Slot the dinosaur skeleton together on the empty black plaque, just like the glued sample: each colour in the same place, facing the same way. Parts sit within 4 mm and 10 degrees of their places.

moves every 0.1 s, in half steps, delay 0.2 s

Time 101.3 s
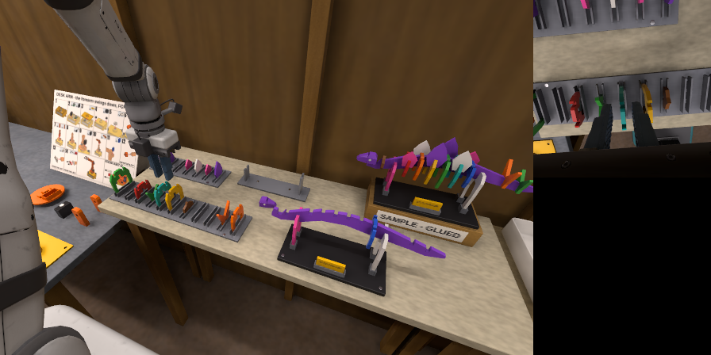C537 R435599381500600501593500462022e445475315

hold
R500514500
R498530499
R498540499
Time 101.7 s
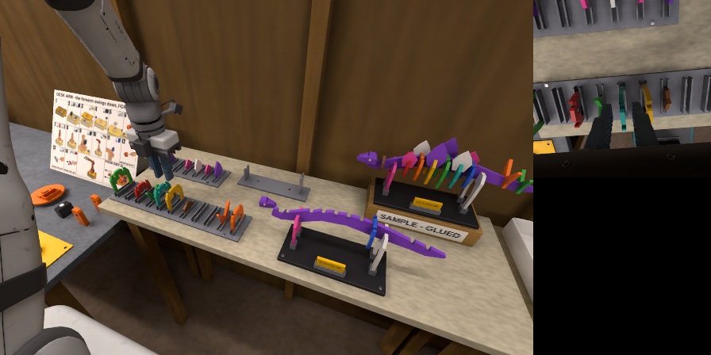C537 R435600381500600501593501462022e445475316

R500536500
R500522500
hold
hold
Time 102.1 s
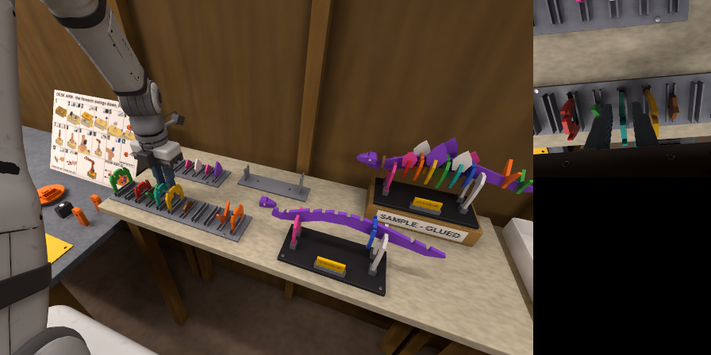C537 R435607381500600500593501462022e445478320

R500498500500500500478
hold
R500500500
hold
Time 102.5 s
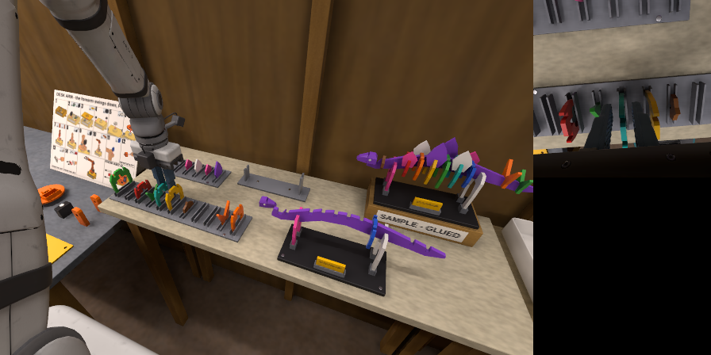C537 R435607381500600500593501462015e445478320

hold
hold
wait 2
R500476500
R503450499
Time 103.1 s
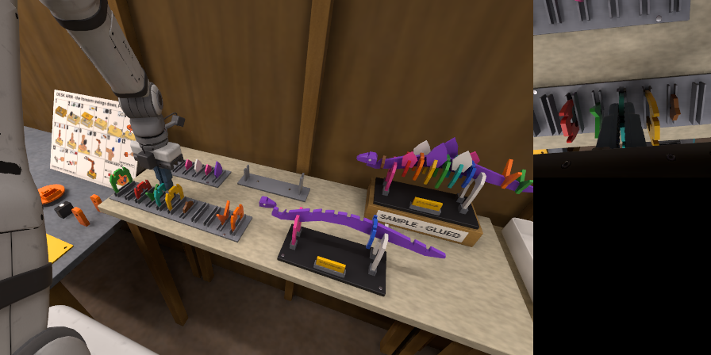C537 R435607381500600500593501462005e445478320

R506422499
R510412495
R532422487
R557442477
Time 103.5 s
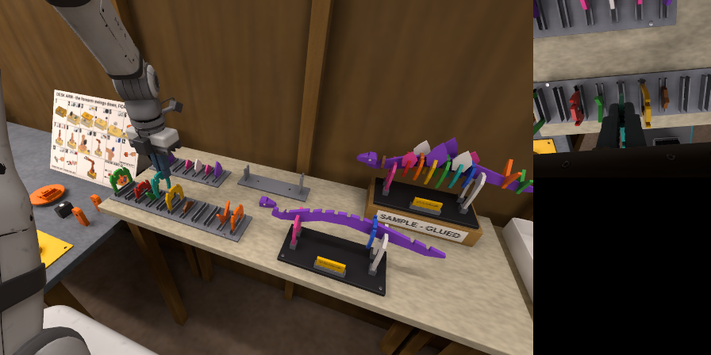C537 R436595381500600501593501462005e446474314

R583468467
R597484463
R604492460
R607492459
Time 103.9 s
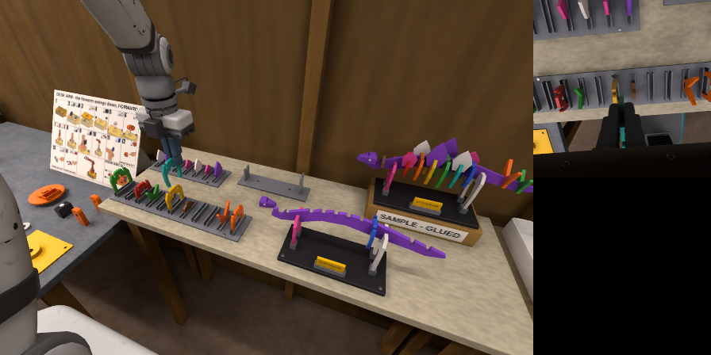C537 R452585374499600501593501462005e454466302

R607492459
R607492459
R605494458
R606494461
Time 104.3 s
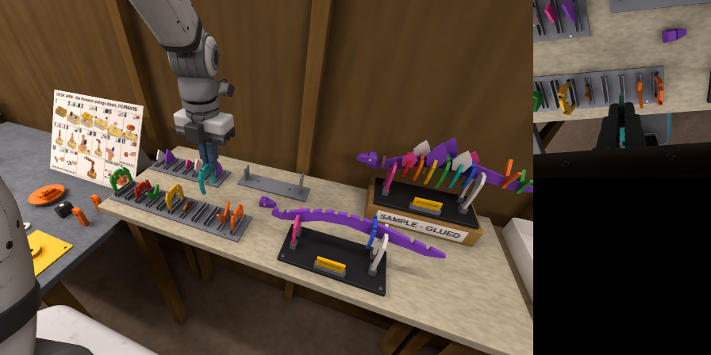C537 R475583365499600501593501462005e462463296

R606494461
R607492459
R607492459
R607492459
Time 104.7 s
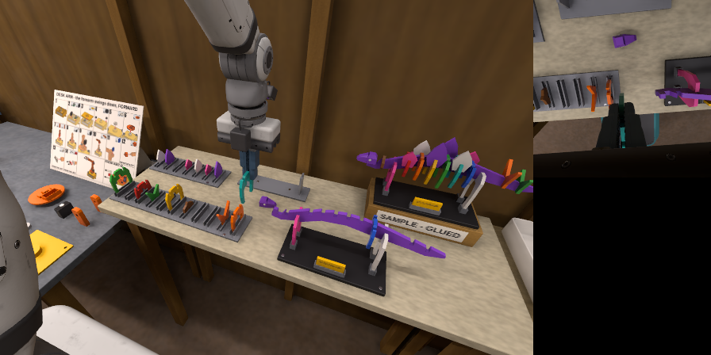C537 R498581357499600501593501462005e469463291

R607494459
R606494461
R607494462
R607494462
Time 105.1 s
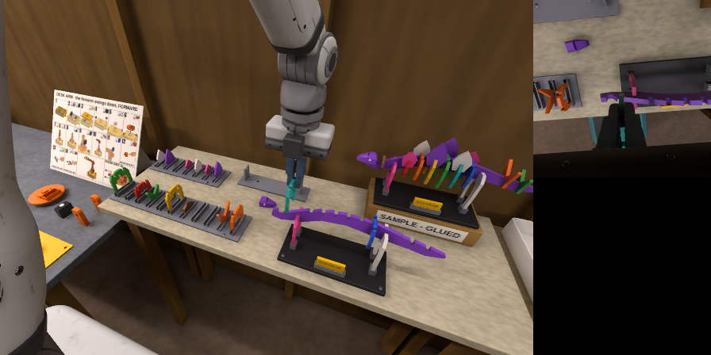C537 R521580348500600501593501462005e478463288

R603498461
R595504463
R569518473
R542530486
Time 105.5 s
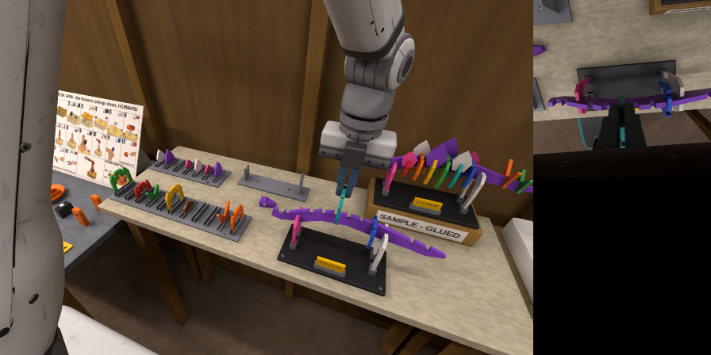C537 R542579340500600501593500462005e487466287

R517526496
R504514500
hold
hold
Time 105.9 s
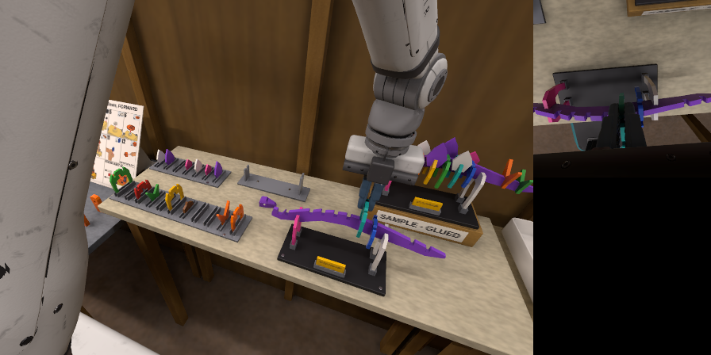C537 R548584338500600500593500462005e492469289

hold
R500502500
R500506500499500502500
R500508500
R502510501
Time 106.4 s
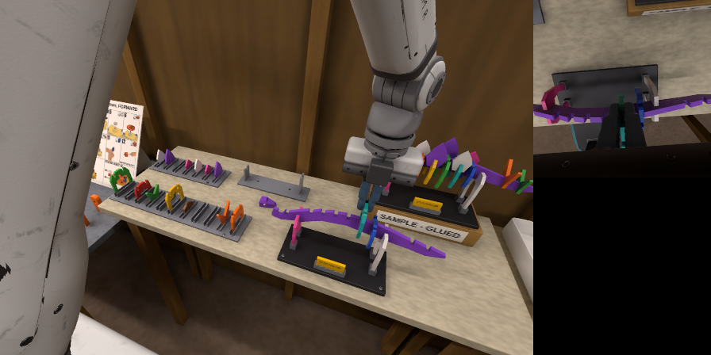C537 R548585338500600500593500462005e493469290

R500510500
R500512500
R500512500
R500512500
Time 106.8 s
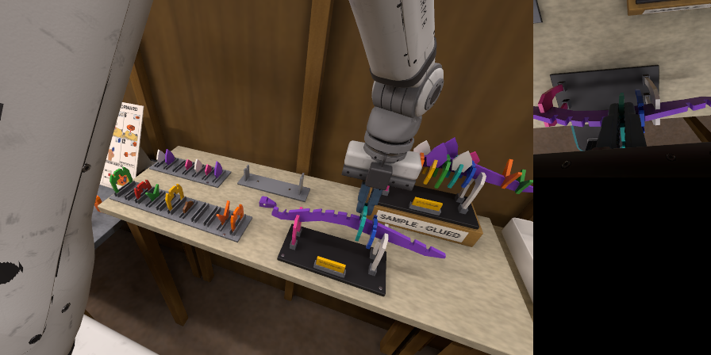C537 R548587338500600500593500462005e494470291

R500510500
R500510500
R500510500
R500510500
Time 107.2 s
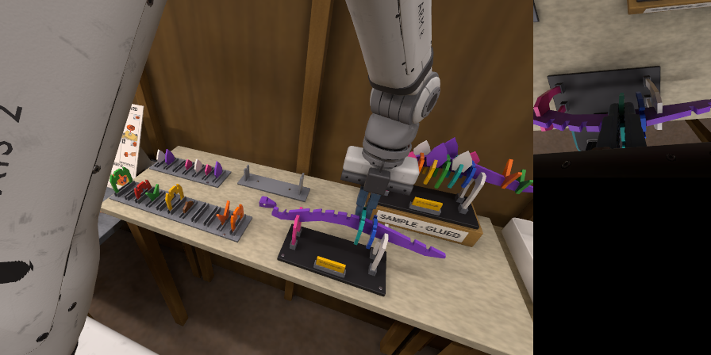C537 R548590338500600500593500462005e495471291

R500510500
hold
R500502500
hold
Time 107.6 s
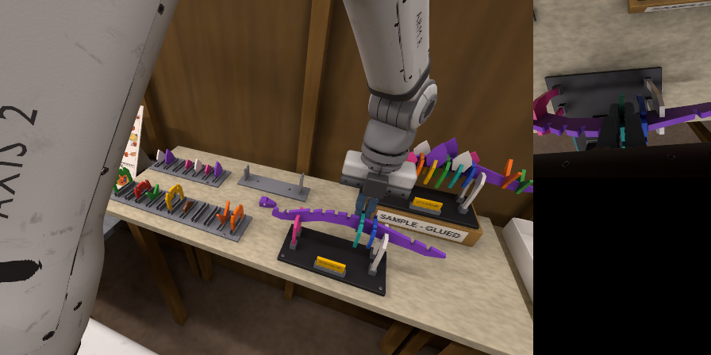C537 R548592338500600500593500462005e496471292

hold
R500500500500500500514
R500500500500500500508
hold
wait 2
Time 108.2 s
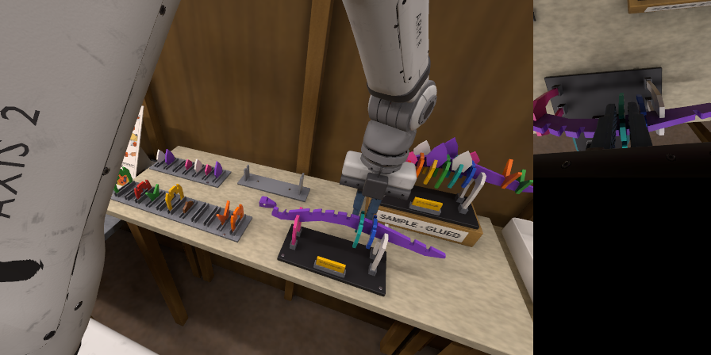C537 R548592338500600500593500462019e496471292

hold
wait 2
R500470500
R497442501500500500509
R486428503
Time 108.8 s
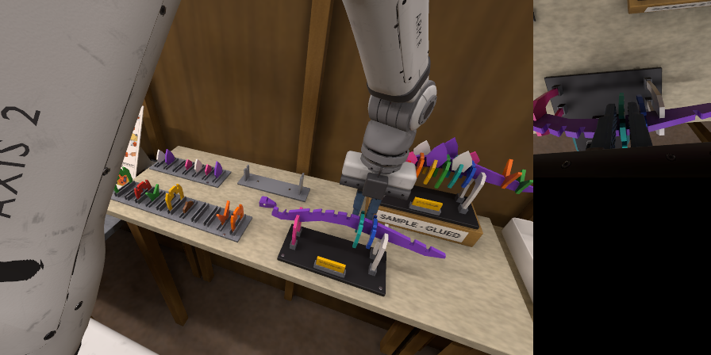C537 R548592338500600500593500462013e495471291

R472434511
R447456520
R424482530
R409502534
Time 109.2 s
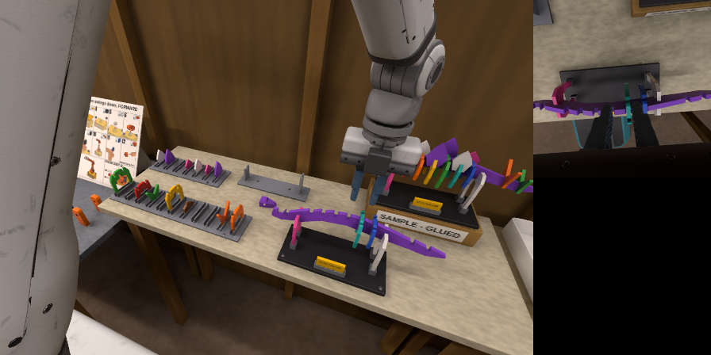C537 R544577340500600500593500462022e486466287

R403510537
R400512538
R400512538
R400512538
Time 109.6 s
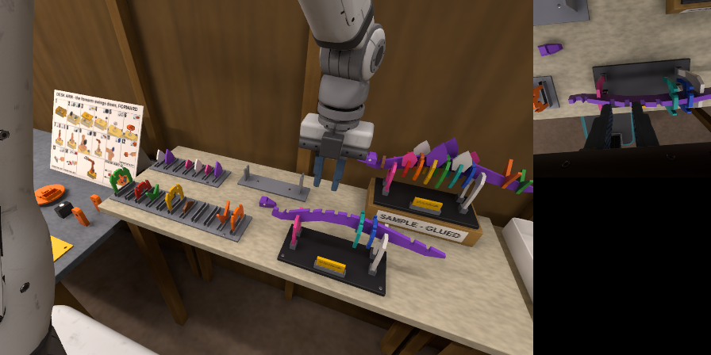C537 R524578347500600500593500462022e478463288

R400512538
R399512540
R399512540
R400512538
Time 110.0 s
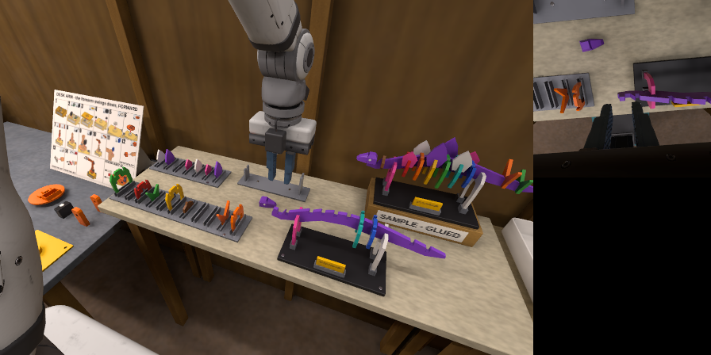C537 R502580355500600500593500462022e470463291

R400512538
R400514541
R400514541502500501500
R399512540
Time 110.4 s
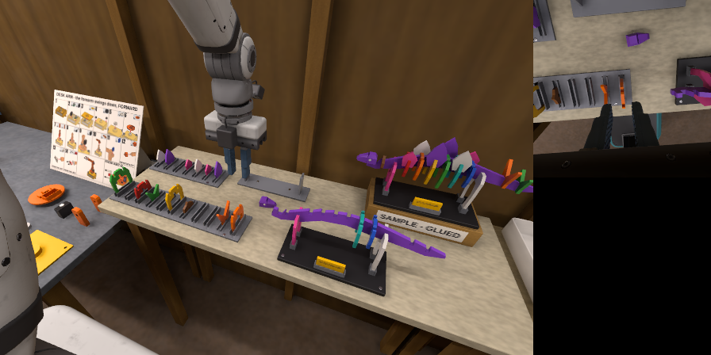C537 R480583364500600500593500462022e463464296

R399512540
R400512541
R400512541
R400512541
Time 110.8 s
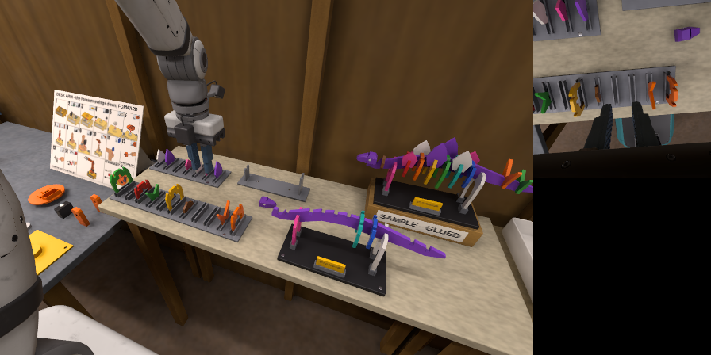C537 R459586372500600500593500462022e455466303

R399512540
R399512540
R400512538
R401512539
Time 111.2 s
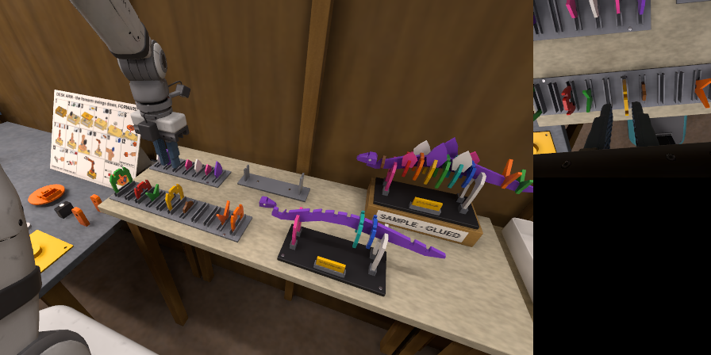C537 R437588381500600500593500462022e446471310

R400514541
R401514539
R406516535
R428524527
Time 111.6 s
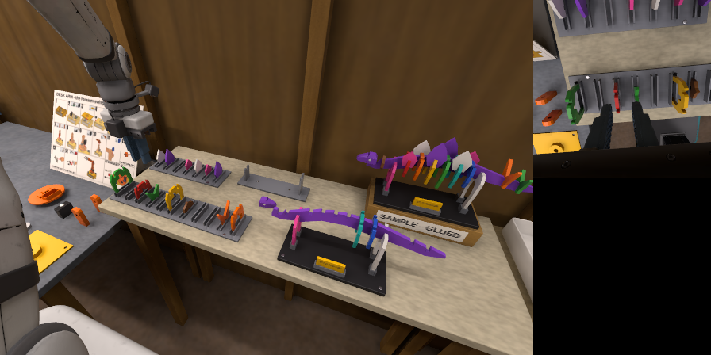C537 R415591389499600500593501462022e435478318

R455530519
R480522509
R494510501
R500502500
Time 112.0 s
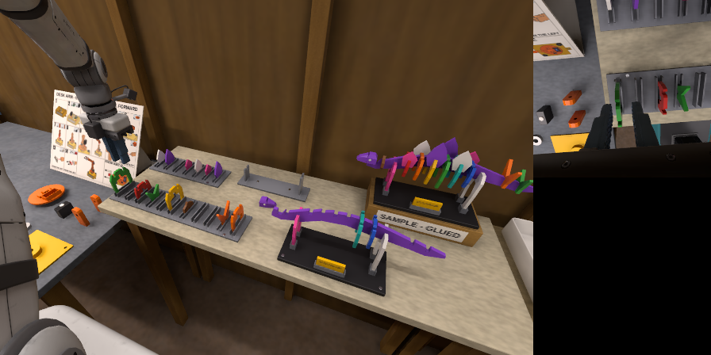C537 R402597394499600500593501462022e429485323

hold
R502500501501500498500
hold
hold
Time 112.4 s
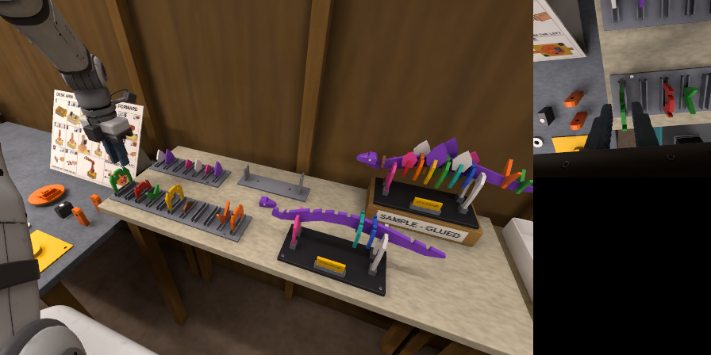C537 R402597394499600500593501462022e429485323

R498514499
R498530499
R498538499
R500536500
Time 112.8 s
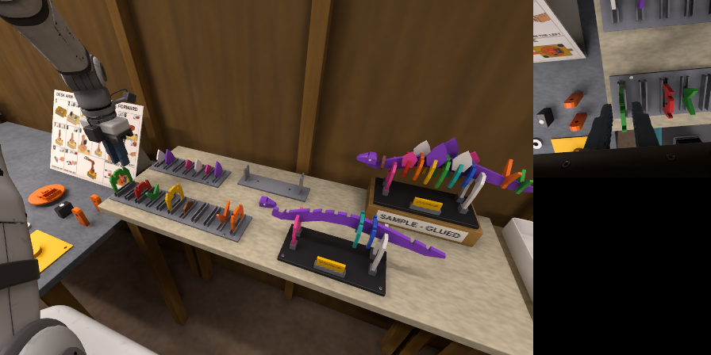C537 R401599394500600501593501462022e428486324

R501522498
hold
hold
R500500500500500500478
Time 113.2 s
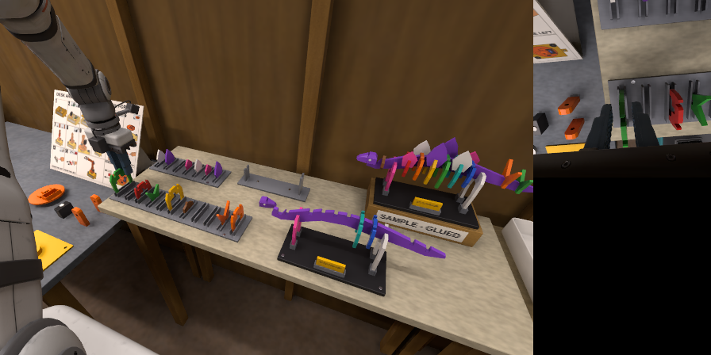C537 R401605394500600501593500462022e428488326

hold
hold
hold
hold
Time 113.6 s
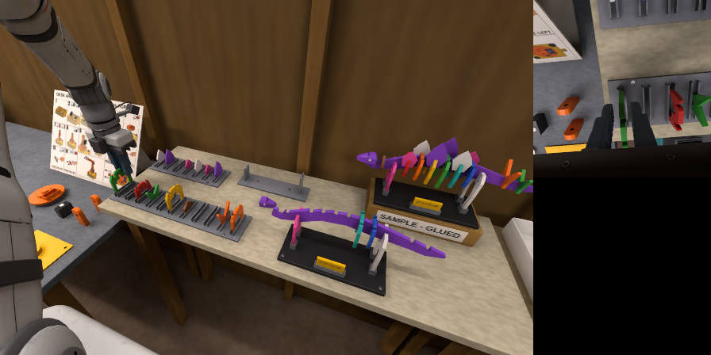C537 R401606394500600501593500462011e428488326

hold
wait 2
R500476500
R503452499
R509430496
